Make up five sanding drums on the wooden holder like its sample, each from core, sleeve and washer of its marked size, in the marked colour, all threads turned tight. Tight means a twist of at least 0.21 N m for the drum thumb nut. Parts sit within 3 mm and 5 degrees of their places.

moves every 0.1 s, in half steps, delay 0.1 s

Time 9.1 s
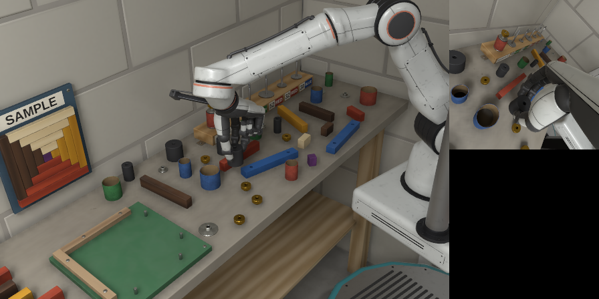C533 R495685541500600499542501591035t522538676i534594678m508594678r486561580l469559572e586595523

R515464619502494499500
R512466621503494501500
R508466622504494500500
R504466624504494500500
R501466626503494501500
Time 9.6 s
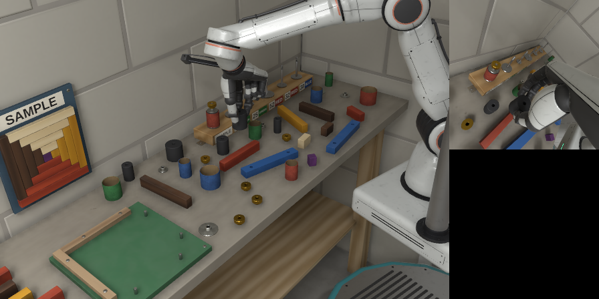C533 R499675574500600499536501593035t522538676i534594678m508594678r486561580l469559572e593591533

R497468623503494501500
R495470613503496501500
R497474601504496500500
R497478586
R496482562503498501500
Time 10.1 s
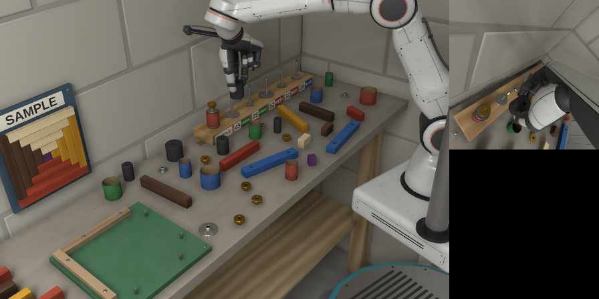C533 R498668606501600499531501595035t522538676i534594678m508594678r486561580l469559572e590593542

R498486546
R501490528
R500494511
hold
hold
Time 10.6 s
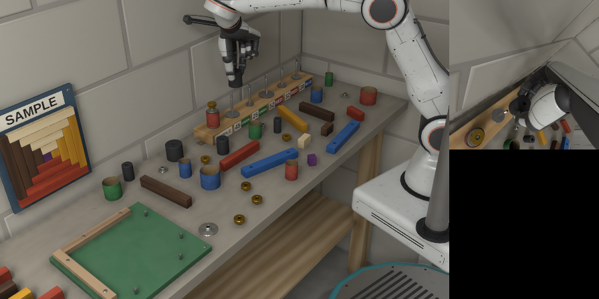C533 R498665617501600499531501595035t522538676i534594678m508594678r486561580l469559572e588595546

hold
hold
hold
R504496498
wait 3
R501498497
R497500497501500502500
R494502496
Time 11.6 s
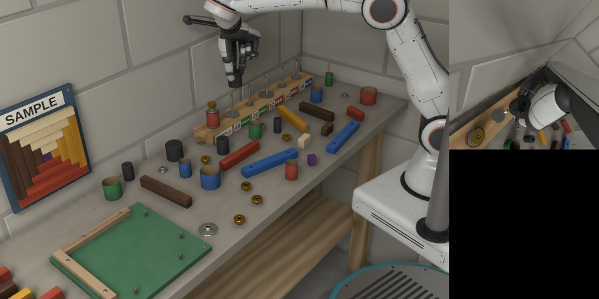C533 R497665617500600500531500595035t522538676i534594678m508594678r486561580l469559572e588595546

R493502494
R494502496
R496504495503500501500
R497506497t501524494m500487495
R498506496
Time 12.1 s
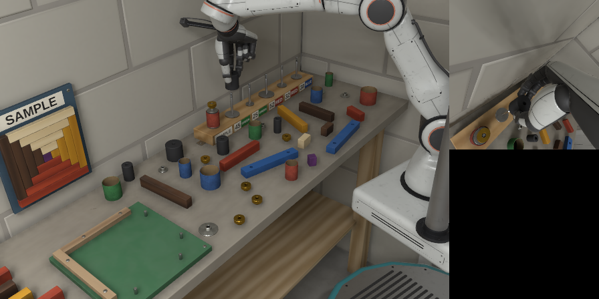C533 R495666616500600501531499595035t522538676i534594678m508594678r486561580l469559572e587596546

R499506498
R502506499
R502508499
R502508499
R502508499
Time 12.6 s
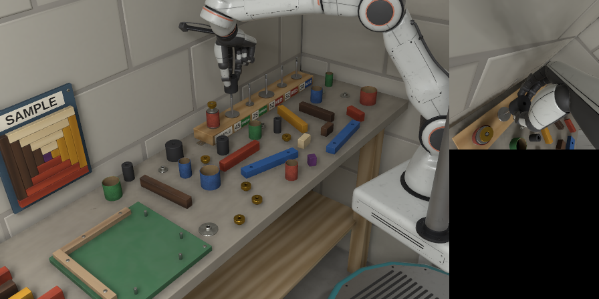C533 R494669616500600501531499595035t521538677i534594678m509594678r486561580l469559572e586596546

R504508500
R504508500
R504508498
R502506499
hold
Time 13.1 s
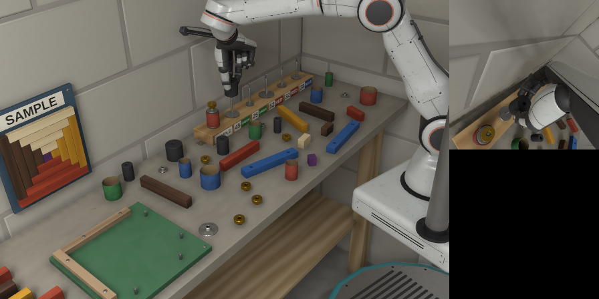C533 R494672616499600501531499595035t521538677i534594678m509594678r486561580l469559572e586596546

hold
hold
R504506498
R504516498
R502528499
R503536501
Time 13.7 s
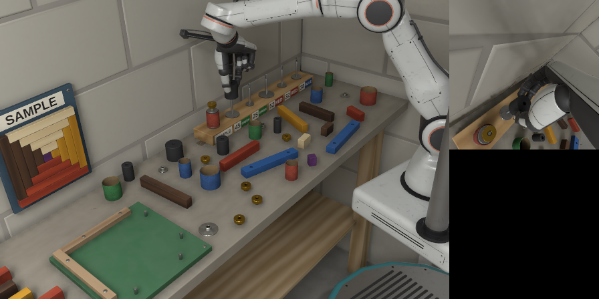C533 R494675616499600501531499595035t521538677i534594678m509594678r486561580l469559572e585596546

R503540501
R503538501
R504534498
R504532498
R504522498
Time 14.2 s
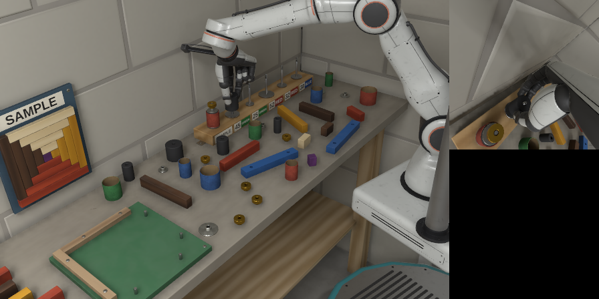C533 R494685616500600501531499595035t521538677i534594678m509594678r486561580l469559572e583598546

R502510499
hold
hold
hold
R503498501t501512498i499494499m500493498
Rt500501500i500499500m500499500
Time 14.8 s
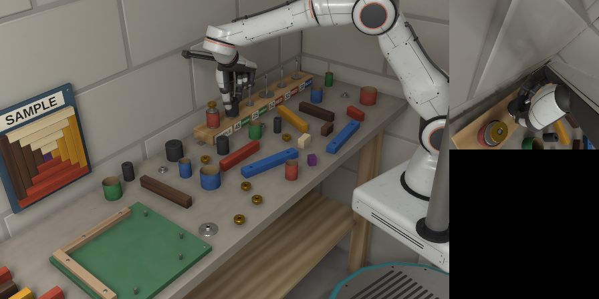C533 R494689616499600501531499595035t521537677i534594678m509594678r486561580l469559572e583598547

R504498498t500499500i500501500m500501500
Rt500499500i500502500m500502500
Rt500499500i500502500m500502500
Rt500498500i500503500m500503500
Rt500495500i500505500m500505500r500500504l501498503
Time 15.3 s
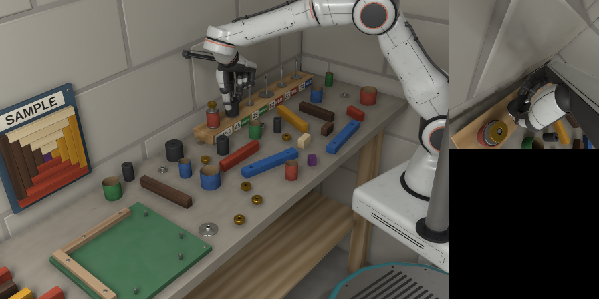C533 R494689616499600501531499595040t521535677i534596678m509597678r486561580l469559572e583598547

Rr500499506l501496505
Rt500498500r500495507l501497508
Ri500501500r500497507l500499504
Rr500501505l501500503
Rr500501505l501500502
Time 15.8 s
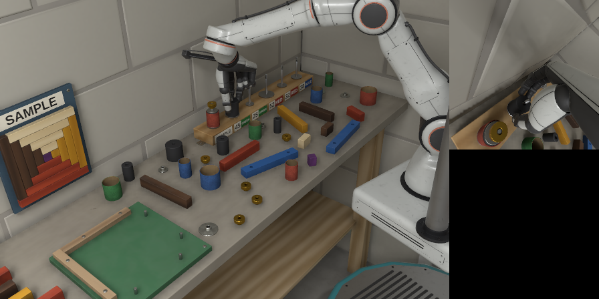C533 R494689616499600501531499595049t521531677i534601678m509602678r486557589l469556580e583598547

Rr500500503l501499503
Rl500500503
Rr500499502
Rl500501502
hold
R502488499t500501500i500499500m500499500l501500501
R502472499
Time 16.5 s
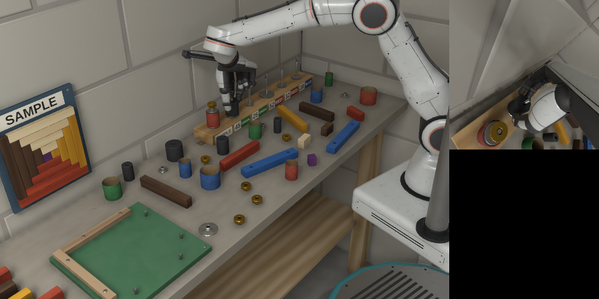C533 R494689616499600501531499595049t521531677i534601678m509602678r486557594l469556584e583598547

R507466497500502500500
R515470494500506500500
R524480490500514500500
R535492485500524500500
R542502482498532501500
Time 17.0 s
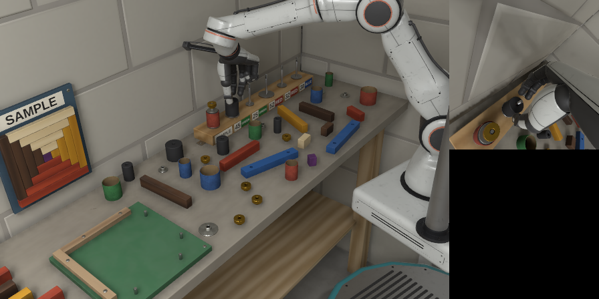C533 R497682614499600501536499593047t521532677i534600678m509601678r486557594l470556585e585597546

R543506480497538499500
R545506479499542498500
R545508479499546498500
R544508481499546498500
R544510481497548497500
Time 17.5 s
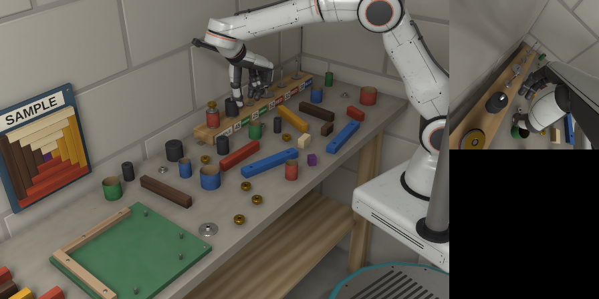C533 R508684609499600501567500574047t521532677i534600678m509601678r486557594l470556585e585596545

R544510481497548497500
R544510481497548499500
R546508481497546499500
R544508481498540496500
R541508483498534496500
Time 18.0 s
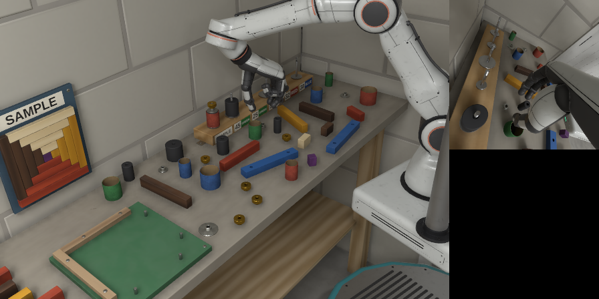C533 R520687604499600501593501538047t521532677i534600678m509601678r486557594l470556585e584597548

R539508484497528499500
R533504486497522499500
R525502487499516498500
R518502492499508498500
hold
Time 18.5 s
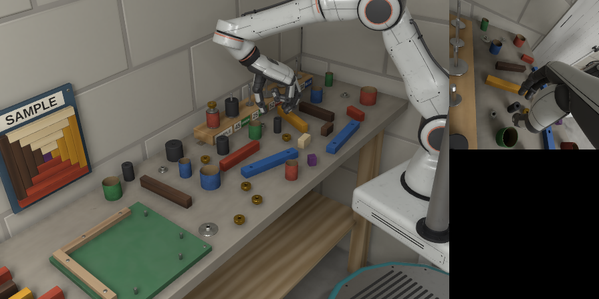C533 R528689600500600500599500514047t521532677i534600678m509601678r486557594l470556585e587596549

hold
hold
R505512502t500504500i500497500m500497500
R508526503t500506500i500495500m500495500
R505536502t500502499i500499500m500499499
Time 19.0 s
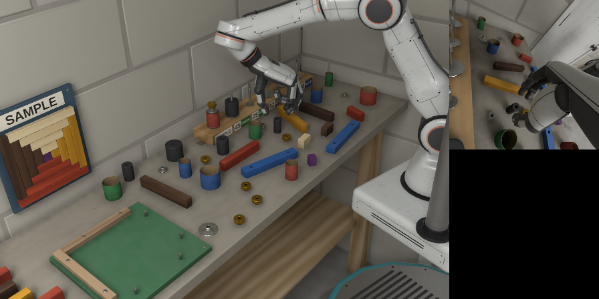C533 R529690600500600500599500513046t521533677i534600678m509600678r486557594l470556585e587596549

R503538501t501508498i499497499m500496498r500500498l500500499
R504534498t500501500i500499500m500498500r499500500l500499500
R504522498t500508499i500496500m500496500r500500499l500500499
R502510499t501514497i499493499m500494499r500501496l501501497
R503502501t500498500i500500501m500501500r500500501l501500500
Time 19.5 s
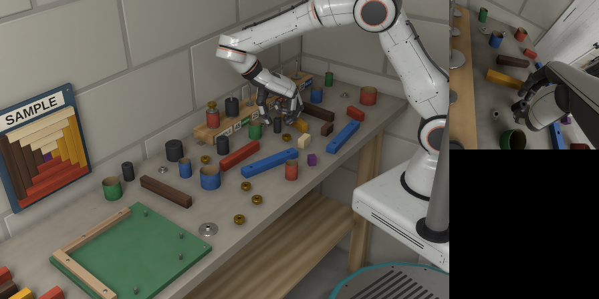C533 R530699600501600500599499513034t522540676i534595678m509595678r486557593l470555584e585598550

Ri500502501m500502501r500500502l500500501
hold
Rl500500501
R506498500
R509498501
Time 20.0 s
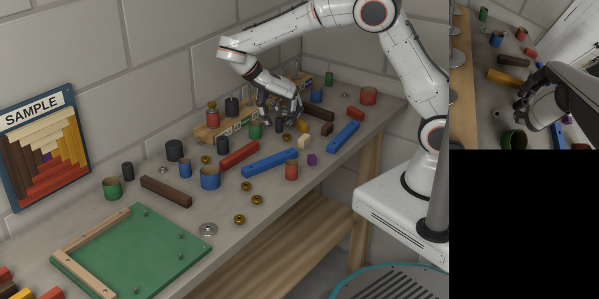C533 R530700600500600500599500513035t521538676i533595679m509595678r486557594l470555585e585598550

hold
hold
hold
Rt500504501i500493500m500495500
hold
Rt500505500i500493499m500495500
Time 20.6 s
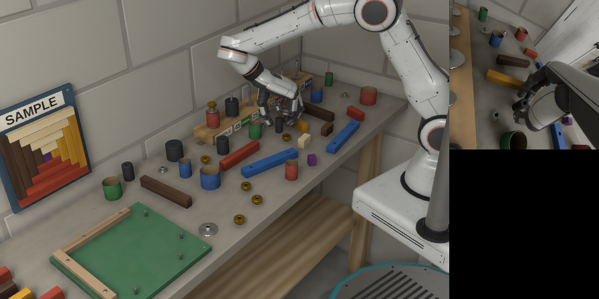C533 R531700600500600500599500513028t522541677i533589679m509591678r486557594l470555585e585598550

Rt500506500i500493500m500495500
Rt500506500i500494500m500495500
Ri500495500m500495500
Rt500500499i500498500m500495500
R503498501t500500499i500499499m500494500
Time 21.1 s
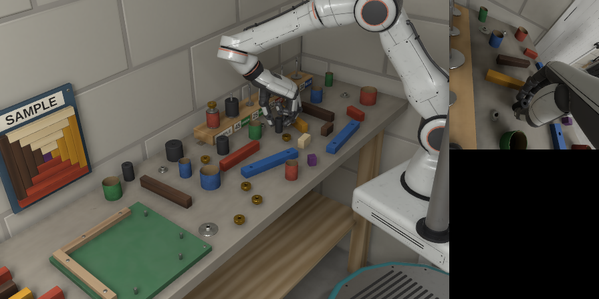C533 R531700600500600500599500513017t522546677i534583679m509585678r486557594l470555585e585598550

Rt500508498i499495499m500498499r500500499l500500499
Rt501519495i499492497m500496497r500500496l501501497
Rt501519495m500496497l501501496
Rt502518495i498491497m500493496r500500496l501501496
Rt502518495i498490497m499491496r500500496l501501496
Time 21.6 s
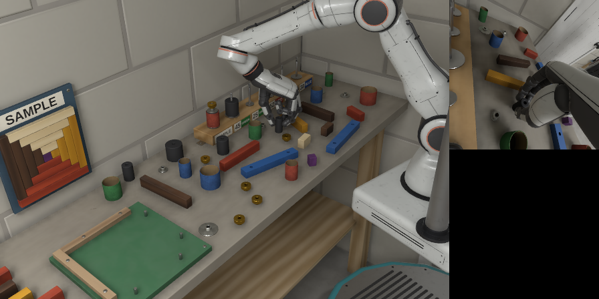C533 R531700600500600500599500513014t521548676i534582678m509584678r486557590l470556581e585598550

Rr500500496
Rr500501496l500501497
Rr500501496l500501497
hold
R504494498r499501496l500501497
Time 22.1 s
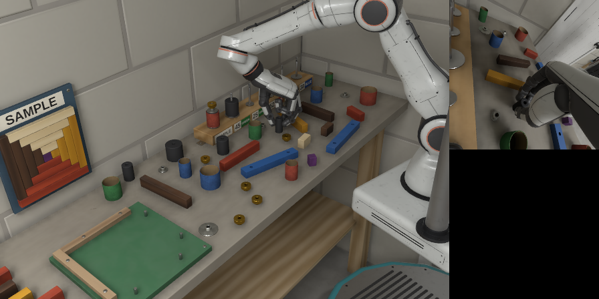C533 R531700600500600500599500513014t521548676i534582679m508584678r486558584l470558576e585598550

R504486498
R503478501r499501497l500501497
R500474504501498502500
R498474510501494502500t503517495r500502498
R494474516500488500500
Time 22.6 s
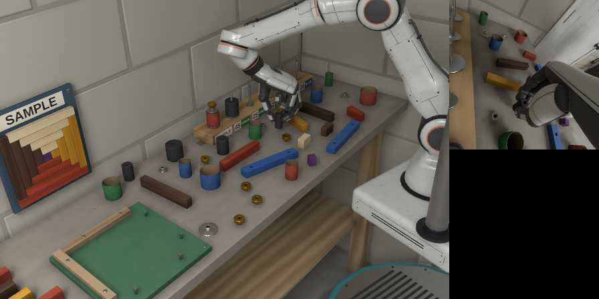C533 R530695601500600500599500514014t521548676i534582679m508584678r486559580l469559573e586597550

R490472524500482500500
R487468527500476500500
R483462533500470500500t502520494i497488496r499501500
R482460534500464500500t502523493i497487495m500490496
R481460536501458502500t503525492i497486495m500489495
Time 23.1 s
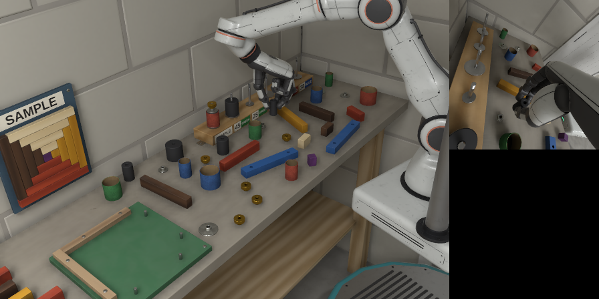C533 R526687608500600499593500536013t522548677i534582679m508584678r486560579l469559572e587596549

R482460536503454501500
R483458537503454501500
R481458536503454501500
R481460536502454504500
R481460538502454504500
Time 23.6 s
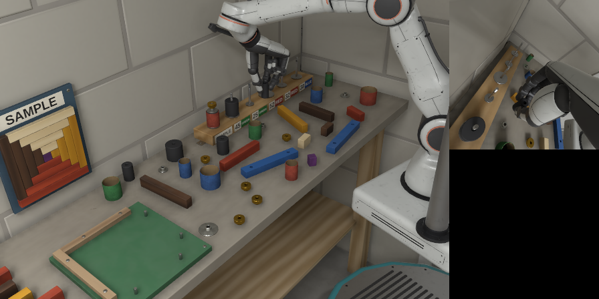C533 R520676619501600499569500572013t521549677i534582678m509584678r485560580l469559572e591593548

R481460538503458503500
R481464538503462503500
R482468536501468502500
R484474535501474502500
R486486530502480504500
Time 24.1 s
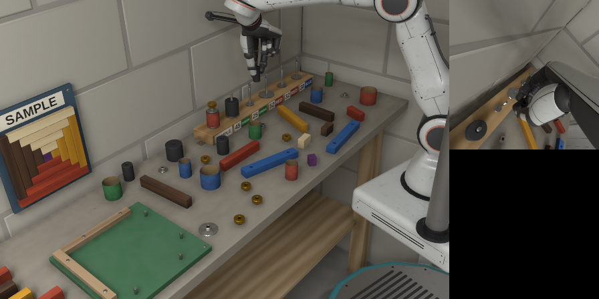C533 R514667629501600499539501592013t521549677i534582678m509584678r485560580l469559572e596591547

R489498520502486504500
R494502511
R500502504
R503498501501500502500
R504498498
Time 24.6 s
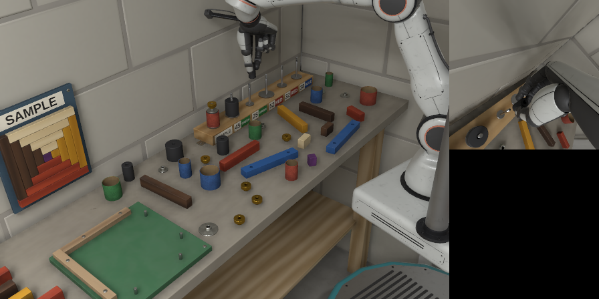C533 R512667633500600499531501595013t521549677i534582678m509584678r485560580l469559572e596592549

R504498498
R501500497503500501500i496485495
R498500496
R495500493503500501500
R493502494503500503500
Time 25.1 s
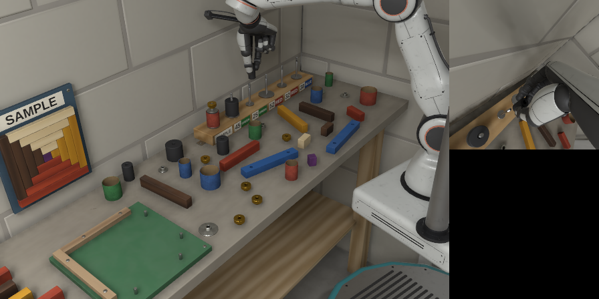C533 R511667633500600501531500595013t521549677i534582679m509584678r485560580l469559572e596592548

R494504496505500502500
R497504497
R498506496503500501500
R501508497
R504508498
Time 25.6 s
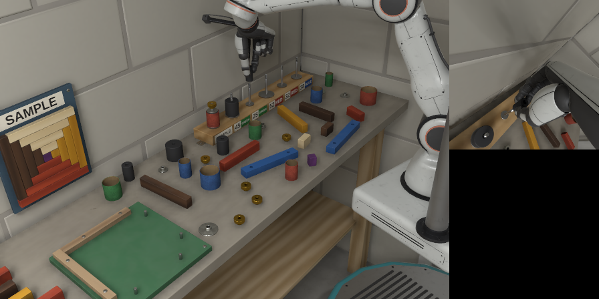C533 R509669632498600504531497595013t521549677i534582679m509584678r485560580l469559572e595592548

R504508500
R503508501
R502508499
R504508498
R504508498
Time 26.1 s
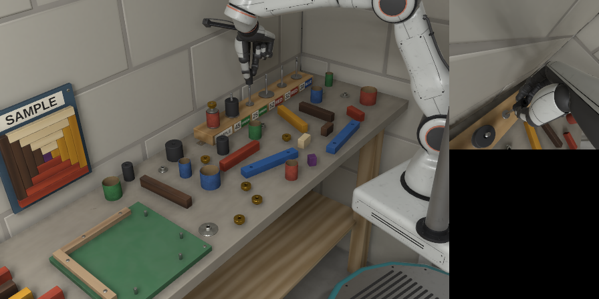C533 R509672632498600504531497595013t521549677i534582679m509584678r485560580l469559572e595592548

R504506498
hold
hold
hold
R503506501
R503516501
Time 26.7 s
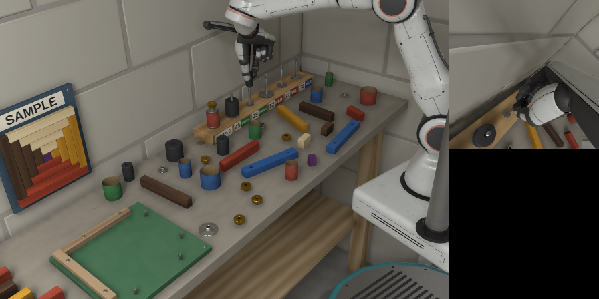C533 R509673632498600504531497595013t521549677i534582679m509584678r485560580l469559572e595592548

R503528501
R504534498
R504540498
R502538499
R503538501
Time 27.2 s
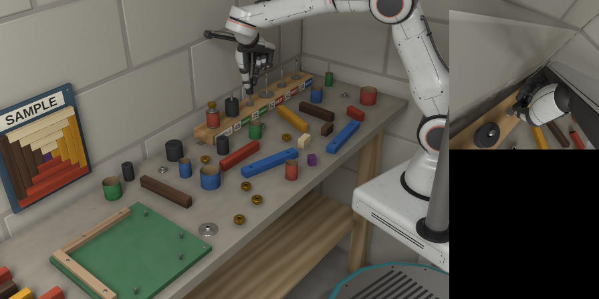C533 R509682632498600504531497595013t521548677i534582679m509584678r485560580l469559572e593593549

R503532501
R504522498
R504510498
hold
R503498501
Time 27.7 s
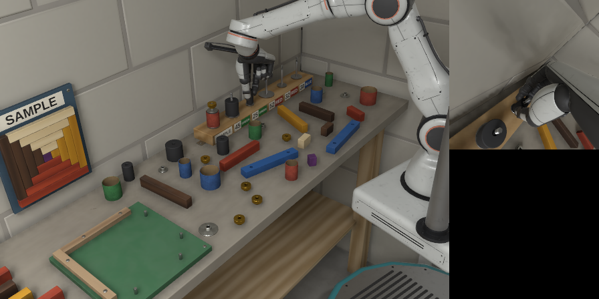C533 R509690632498600504531497595013t521548677i534582679m509584678r485560580l469559572e592594550

hold
hold
Rt503518494i498488495m500492496
Rt501506499i499496499m500497499
Rt500499500i500501500m500501500
